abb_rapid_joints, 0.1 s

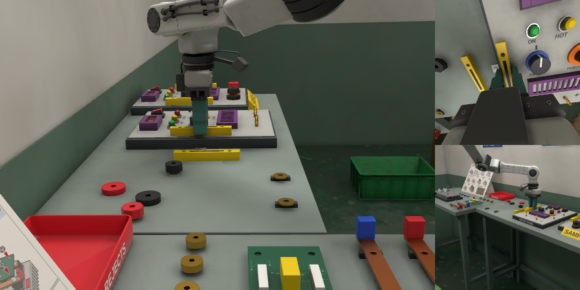R joints -36 51 95 86 -51 -83 -50, 742 -148 45, 0 0 -100, -8 -100 0, 22. Torso joints 567. Base. Camera 734 823 310, -3 -95 -30, -100 3 -3
MoveAbsJ [-35.9,50.6,95.3,86.1,-50.8,-83.4,-49.7], vmax, fine, tool0;
g_MoveTo 21.7;
Set_torso [567.1];
Set_base [0.0,0.0,0.0];

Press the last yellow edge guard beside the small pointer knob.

MoveAbsJ [-36.5,52.1,95.4,88.4,-52.1,-84.6,-50.8], vmax, fine, tool0;
Set_base [0.1,0.0,0.0];
